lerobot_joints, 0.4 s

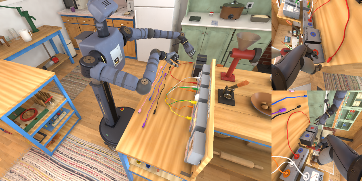R joints 74 -1 -86 98 20 -63 -1, 516 216 1061, 82 0 -57, 0 100 0, 12, tips 16 28 124, 15 66 125, 7 44 74, -10 40 66, -22 39 59. L joints 45 65 -44 52 122 -56 -118, 599 578 933, 54 19 -82, -37 93 -3, 12, tips 15 -28 125, 15 -66 126, 6 -44 74, -10 -40 66, -21 -39 60. Torso joints 745. Base. Camera 603 -727 1691, -32 64 -70, 92 38 -7
{"right_j1.pos": 73.9, "right_j2.pos": -1.5, "right_j3.pos": -85.7, "right_j4.pos": 97.8, "right_j5.pos": 19.9, "right_j6.pos": -63.3, "right_j7.pos": -1.3, "right_grip.pos": 13, "right_thumb_x.pos": 15.5, "right_thumb_y.pos": 27.7, "right_thumb_z.pos": 124.2, "right_index_x.pos": 14.8, "right_index_y.pos": 66.1, "right_index_z.pos": 125.0, "right_middle_x.pos": 6.5, "right_middle_y.pos": 43.9, "right_middle_z.pos": 73.9, "right_ring_x.pos": -9.6, "right_ring_y.pos": 40.3, "right_ring_z.pos": 65.6, "right_little_x.pos": -21.6, "right_little_y.pos": 38.7, "right_little_z.pos": 59.1, "left_j1.pos": 44.6, "left_j2.pos": 65.5, "left_j3.pos": -44.4, "left_j4.pos": 51.6, "left_j5.pos": 122.0, "left_j6.pos": -55.7, "left_j7.pos": -118.3, "left_grip.pos": 13, "left_thumb_x.pos": 15.0, "left_thumb_y.pos": -27.6, "left_thumb_z.pos": 124.7, "left_index_x.pos": 14.8, "left_index_y.pos": -66.4, "left_index_z.pos": 126.0, "left_middle_x.pos": 6.5, "left_middle_y.pos": -43.6, "left_middle_z.pos": 74.0, "left_ring_x.pos": -9.8, "left_ring_y.pos": -39.8, "left_ring_z.pos": 66.4, "left_little_x.pos": -21.0, "left_little_y.pos": -38.8, "left_little_z.pos": 59.6, "t1.pos": 745.5, "forward.pos": 0.0, "left.pos": 0.0, "turn_left.pos": 0.0}

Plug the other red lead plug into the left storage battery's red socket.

{"right_j1.pos": 73.1, "right_j2.pos": -1.5, "right_j3.pos": -86.3, "right_j4.pos": 97.3, "right_j5.pos": 18.9, "right_j6.pos": -62.6, "right_j7.pos": -1.2, "right_grip.pos": 12, "right_thumb_x.pos": 16.0, "right_thumb_y.pos": 28.2, "right_thumb_z.pos": 123.8, "right_index_x.pos": 15.1, "right_index_y.pos": 65.2, "right_index_z.pos": 125.2, "right_middle_x.pos": 6.5, "right_middle_y.pos": 44.0, "right_middle_z.pos": 74.2, "right_ring_x.pos": -9.6, "right_ring_y.pos": 39.6, "right_ring_z.pos": 65.1, "right_little_x.pos": -21.3, "right_little_y.pos": 38.8, "right_little_z.pos": 59.0, "left_j1.pos": 44.8, "left_j2.pos": 64.6, "left_j3.pos": -44.3, "left_j4.pos": 50.4, "left_j5.pos": 121.7, "left_j6.pos": -55.6, "left_j7.pos": -119.0, "left_grip.pos": 13, "left_thumb_x.pos": 14.8, "left_thumb_y.pos": -27.3, "left_thumb_z.pos": 124.7, "left_index_x.pos": 15.5, "left_index_y.pos": -66.8, "left_index_z.pos": 125.9, "left_middle_x.pos": 5.7, "left_middle_y.pos": -43.7, "left_middle_z.pos": 74.2, "left_ring_x.pos": -10.0, "left_ring_y.pos": -40.3, "left_ring_z.pos": 66.5, "left_little_x.pos": -20.7, "left_little_y.pos": -38.7, "left_little_z.pos": 59.7, "t1.pos": 745.5, "forward.pos": 0.0, "left.pos": 0.0, "turn_left.pos": 0.0}
